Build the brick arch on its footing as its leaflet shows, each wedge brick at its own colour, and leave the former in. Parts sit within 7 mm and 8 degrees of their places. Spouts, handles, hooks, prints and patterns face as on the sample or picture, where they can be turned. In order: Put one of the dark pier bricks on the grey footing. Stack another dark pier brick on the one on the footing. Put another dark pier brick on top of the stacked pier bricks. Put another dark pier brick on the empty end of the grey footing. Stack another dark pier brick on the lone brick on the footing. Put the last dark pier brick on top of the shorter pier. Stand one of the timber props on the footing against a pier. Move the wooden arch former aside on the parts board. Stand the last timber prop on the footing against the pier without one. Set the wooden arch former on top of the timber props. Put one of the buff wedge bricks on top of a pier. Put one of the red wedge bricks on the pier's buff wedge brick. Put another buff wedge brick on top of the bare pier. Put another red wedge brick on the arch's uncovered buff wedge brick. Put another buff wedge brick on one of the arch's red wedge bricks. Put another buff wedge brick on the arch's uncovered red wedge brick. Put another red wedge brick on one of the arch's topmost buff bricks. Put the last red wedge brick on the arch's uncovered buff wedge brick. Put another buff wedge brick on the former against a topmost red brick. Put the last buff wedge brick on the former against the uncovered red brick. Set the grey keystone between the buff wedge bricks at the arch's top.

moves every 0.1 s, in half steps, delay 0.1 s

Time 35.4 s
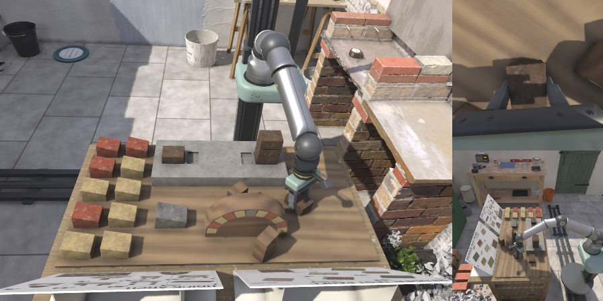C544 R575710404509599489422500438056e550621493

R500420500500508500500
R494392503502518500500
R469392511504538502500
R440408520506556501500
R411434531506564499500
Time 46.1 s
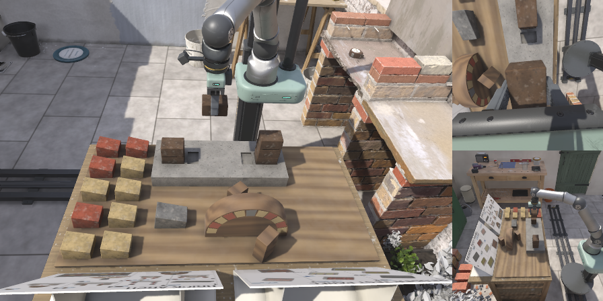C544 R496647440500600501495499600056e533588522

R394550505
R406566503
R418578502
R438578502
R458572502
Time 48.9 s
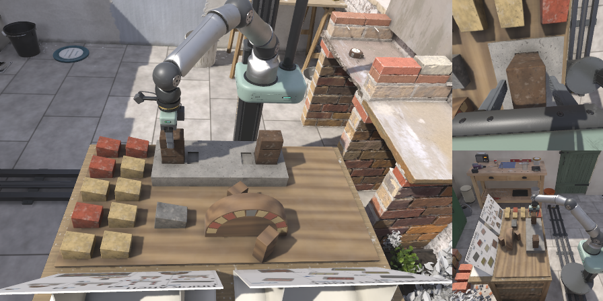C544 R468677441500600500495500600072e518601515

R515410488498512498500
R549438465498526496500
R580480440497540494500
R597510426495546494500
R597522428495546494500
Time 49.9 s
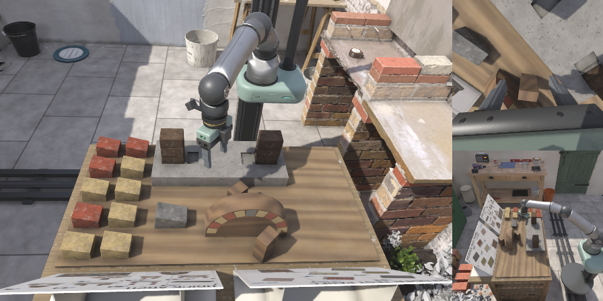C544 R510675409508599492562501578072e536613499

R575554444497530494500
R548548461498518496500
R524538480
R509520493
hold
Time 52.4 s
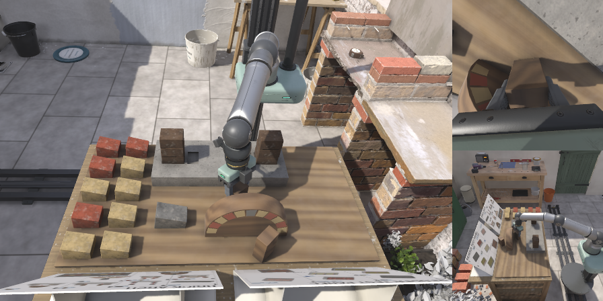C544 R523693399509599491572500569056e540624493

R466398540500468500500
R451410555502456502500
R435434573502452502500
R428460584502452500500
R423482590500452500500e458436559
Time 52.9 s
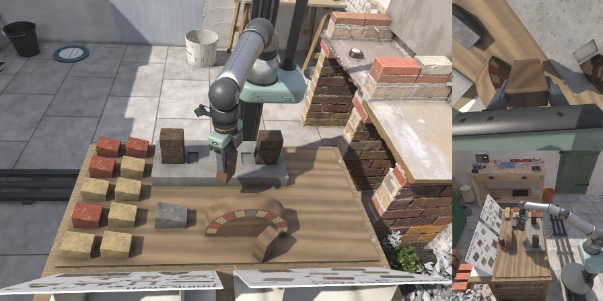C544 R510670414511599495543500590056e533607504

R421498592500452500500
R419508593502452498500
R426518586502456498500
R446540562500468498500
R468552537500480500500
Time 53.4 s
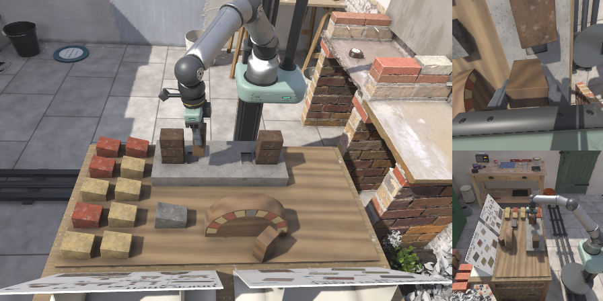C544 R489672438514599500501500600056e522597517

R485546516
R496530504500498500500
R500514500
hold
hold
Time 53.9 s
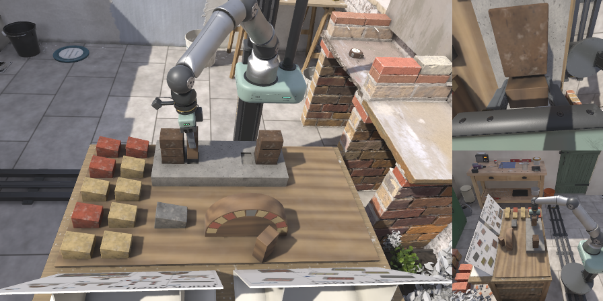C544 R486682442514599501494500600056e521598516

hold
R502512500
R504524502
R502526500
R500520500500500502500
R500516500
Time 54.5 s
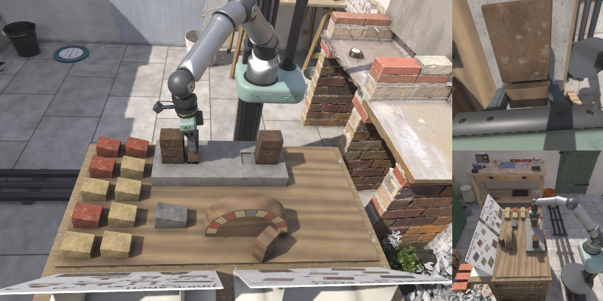C544 R486686442514599501495500600056e521599515

R500512500
R500508500
R500506500
hold
hold
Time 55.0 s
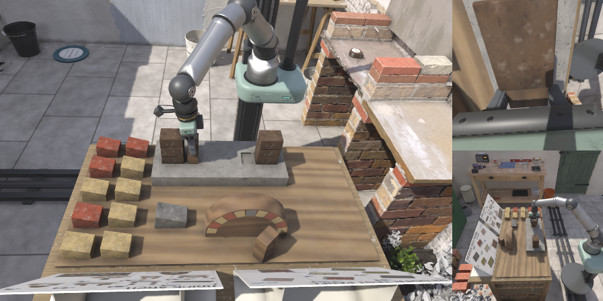C544 R486689442513599501495500600056e521600515

R500500500500500500516
hold
hold
hold
R500498500
R498482500
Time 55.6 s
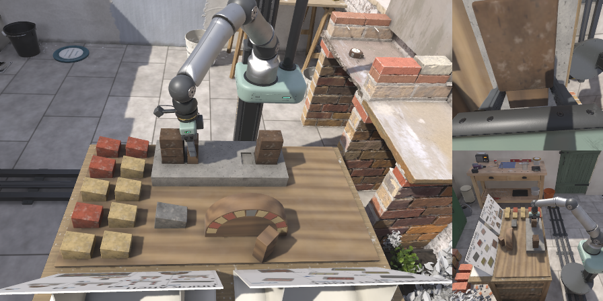C544 R486689442513599501495500600072e521600515

R496460500
R498428496498500500500
R505408485496502500500
R532420455488502503500
R559450424484500506500
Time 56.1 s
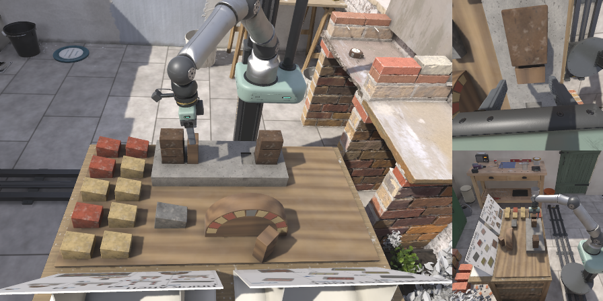C544 R488670437512599496496504600072e524595517

R577472408482500506500
R581486405480502506525
R581494405480502506500
R581498403480502506500
R581502403480502506500
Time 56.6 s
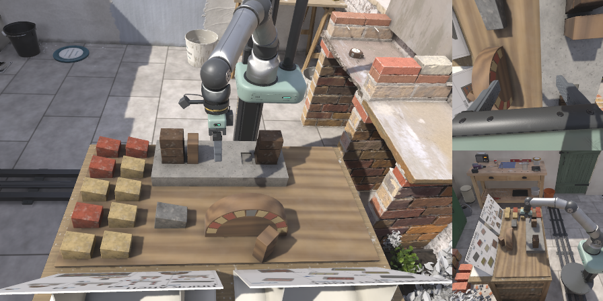C544 R510666411506598479496521598097e534600509

R579506406480500506500
R573516408482500506500
R564526415486502503500
R544532439
R521530466496500500500
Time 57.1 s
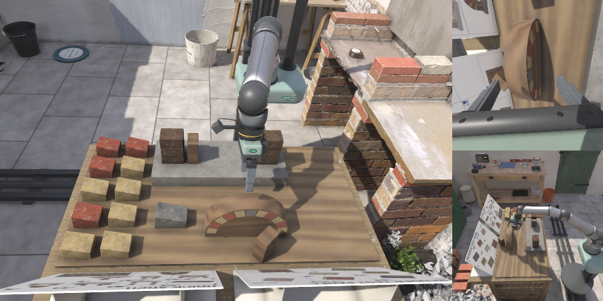C544 R529671388502594467496533594097e543614497

R505516487
R502504496
hold
hold
R501532490
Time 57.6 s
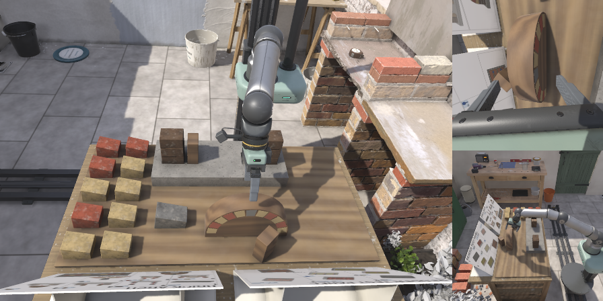C544 R530673386502594466496534594097e544617495

R504562480502498500500
R503574474
R502566476
R500552482
R501536486
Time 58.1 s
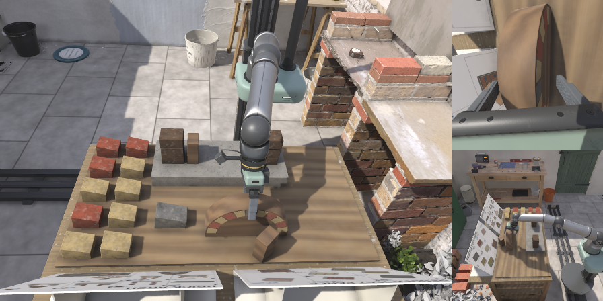C544 R530690380502594467495533594097e543632489

R501518492
R500510496498500500460
R500504498498500500460
R500502500500500500460
R500506500502500500460
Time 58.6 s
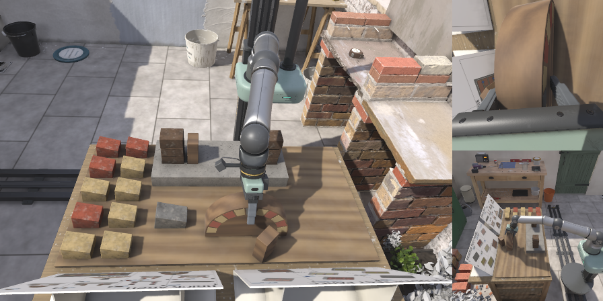C544 R530692380502594467495533594073e543635488

R501508494498500500490
R501508494496500500490
R501508494496500500490
hold
R501508490496500500490
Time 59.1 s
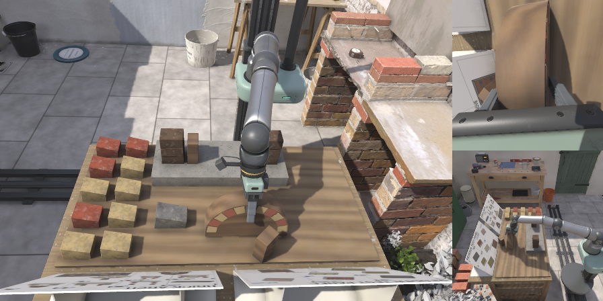C544 R530692380502595468495532595070e543635488

R501508490494500499490
R501508488494500499490
R501508488494500499490
R501508488494500499490
R498502500498500500490
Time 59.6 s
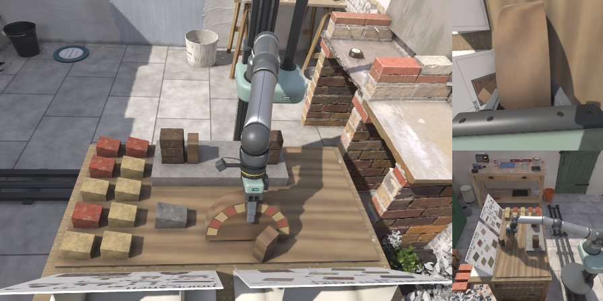C544 R530693380502595468495532595058e543636488

R499498512502500502490
R499492526508500501490
R498488536512500501490
R498484536512500501490
R500480536514500501500
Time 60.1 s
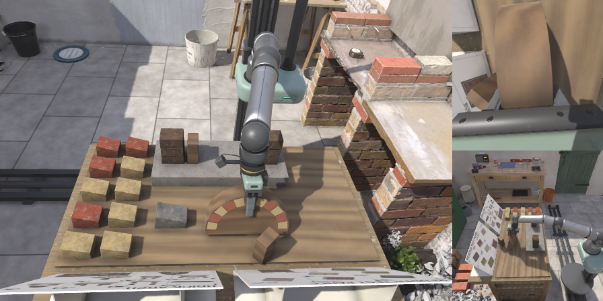C544 R530692387501597477495524597056e544629490

R503480534514500501500
R505478534514500501500
R510472535514500501500
R518476534516500502500
R529476533516500502500
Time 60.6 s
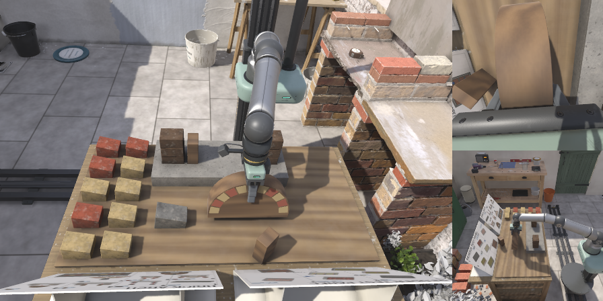C544 R532688397500600492495508600056e546626491

R539474530516500500500
R543480524512500499500
R544490514
R547492507
R551492507
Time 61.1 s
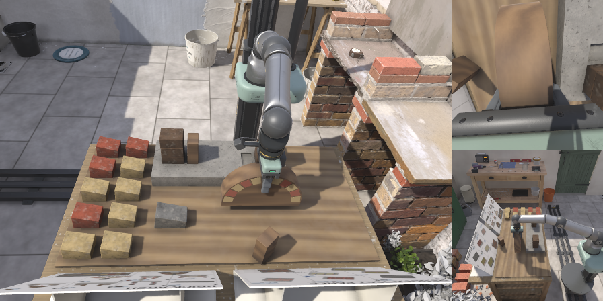C544 R544684402500600500495500600056e552622492

R557494506
R559494508
R561492508
R559492508
R559492506
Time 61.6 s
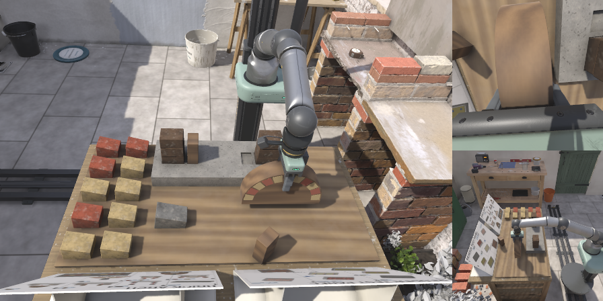C544 R561684404500600500495500600056e560617494

R555492507
R551492507
R545494506
R537494504
R529494505
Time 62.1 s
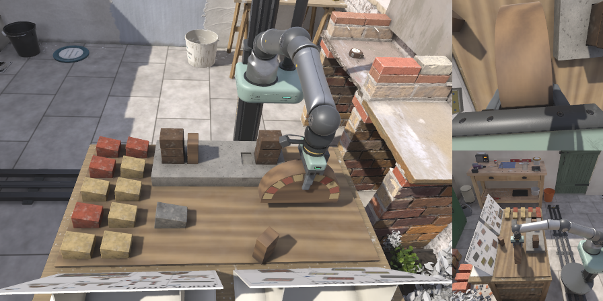C544 R574683405500600500495500600056e567616495

R519494504
hold
R502496500
hold
hold
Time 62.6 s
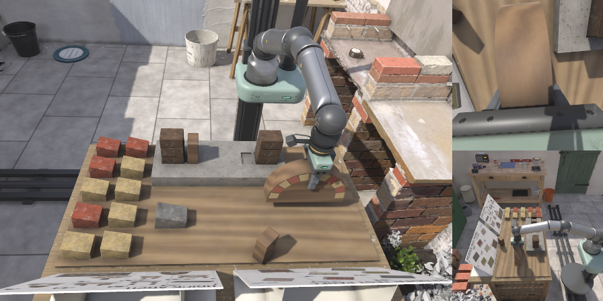C544 R577683406500600500495500600056e568616495

R500518502500500502500
R498540502
R500544500
R498532500
R500522502
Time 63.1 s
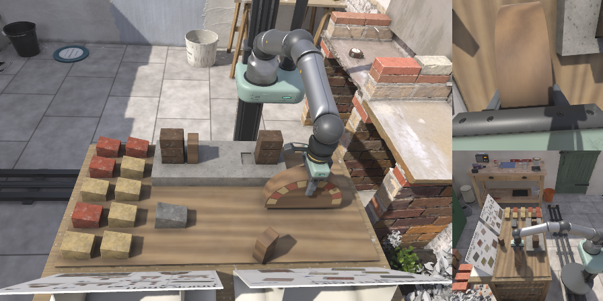C544 R577692406500600500495500600056e569618495

R500514502
R500504500
hold
hold
hold
R498500502500500500516
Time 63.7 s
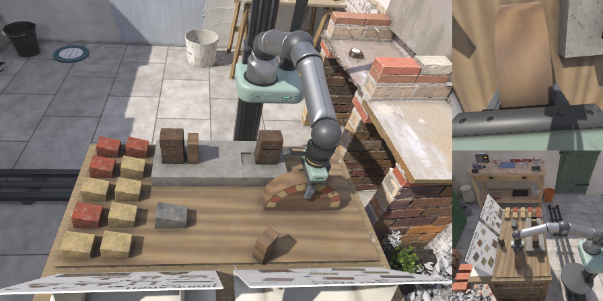C544 R577695406500600500495500600056e569619494

hold
R500502500
hold
R494496501
R480484500
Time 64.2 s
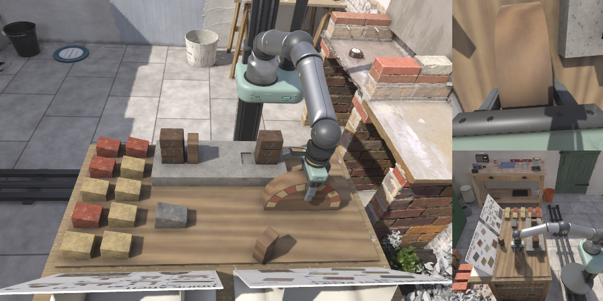C544 R576694406500600500495500600072e568619494

R458466498
R433446497
R415432494
R409432491498504498500
R418448480487516493500
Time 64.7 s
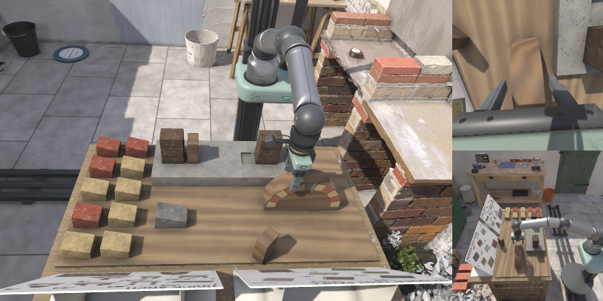C544 R557679404501600499496501600072e559615495

R438474466474532484500e450468519
R453494456466542477508
R461504454465546471500
R467506453467546467500
R467508451466544465500
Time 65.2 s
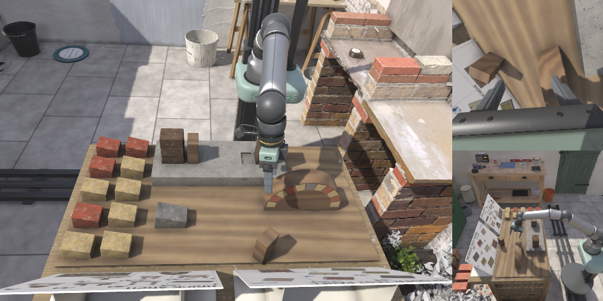C544 R544677393516593468536525590080e546608500

R469510451468542461500
R473510448470540457500
R477514446471538455500
R482520443475534454500
R489524449482524466500
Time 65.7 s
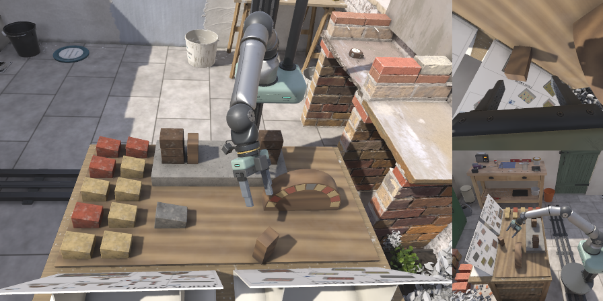C544 R536680379532570436576522562080e532611501

R500526460490510483500
R508520475495502494500
R503510488
hold
hold
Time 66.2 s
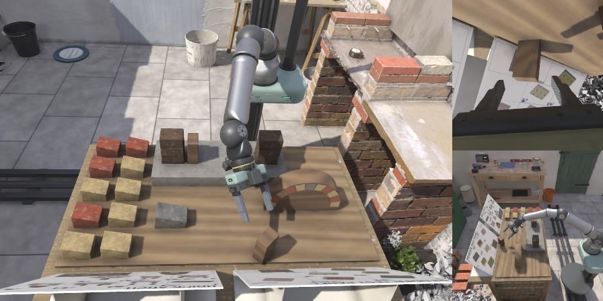C544 R536684372534565432580519557080e530619498

hold
R508490497498502500503
R515488492498504502500
R518518474496506502500
R517554452494508503500
R517564444496506502500
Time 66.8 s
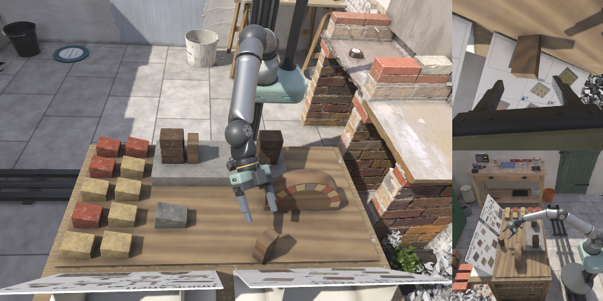C544 R539686368530563429582521554083e533624494

R521548448
R516534462
R511524473
R505512485
R503508494500500500460
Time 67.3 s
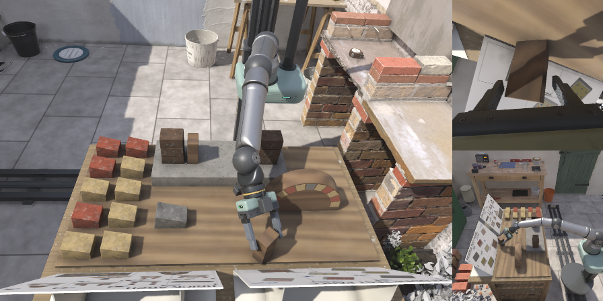C544 R543697357529563428582522552083e539642487

R502502496500500500460
R502502496500500500460
R500508496500500502490
R500508498500500502490
R500508500500500502490
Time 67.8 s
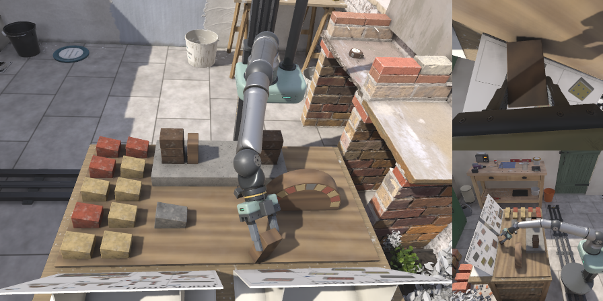C544 R544697356529563428582522552056e539644487

hold
R498508500500500500500
hold
hold
hold
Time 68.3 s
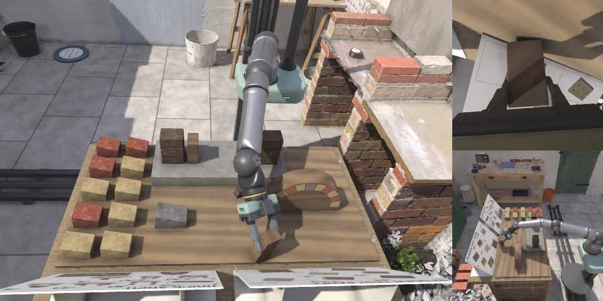C544 R544697357529562427582522552056e539643487

R500488498
R498464500
R497420506502494504500
R492396519506488503500
R489416553513478505500
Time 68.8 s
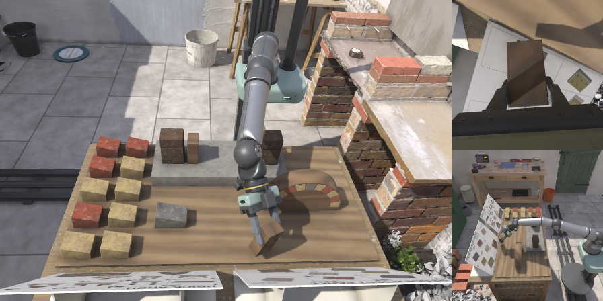C544 R543682358531565430580522556056e539638488

R487446590517470504500
R489462614517464504500
R490472626517460504500
R491476630516458500500
R491476632516456498500
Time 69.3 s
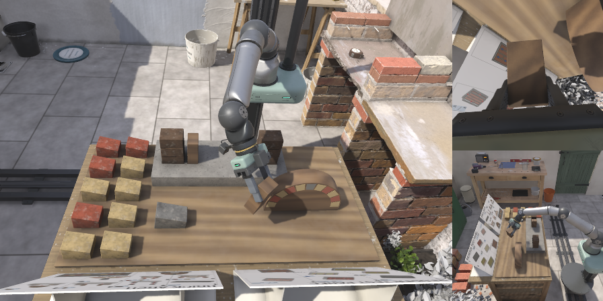C544 R539671388548575454555515582056e530610502

R491478634514456495500
R493478635511456493500
R493478635511456491500
R493480633509456487500
R493494631507458485500
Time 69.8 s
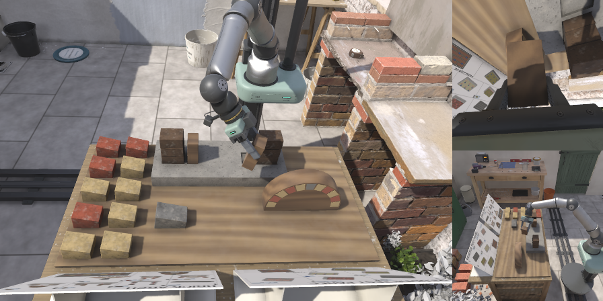C544 R537665425565574485519504598056e523596518

R494514625506460483500e466482540
R497544589505468485500
R498574538503482490500
R503574510501490494500
R502548502
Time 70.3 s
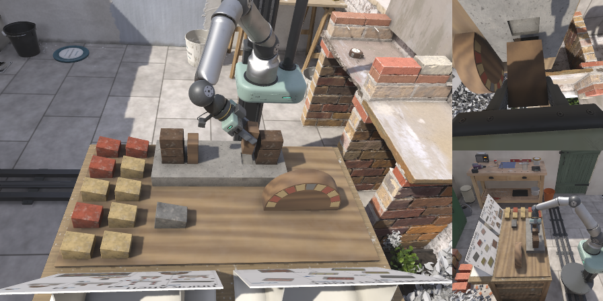C544 R536678444575566504495500600056e515598520

R500520502
R500506500
R500500500
hold
hold
R500498500501500492500
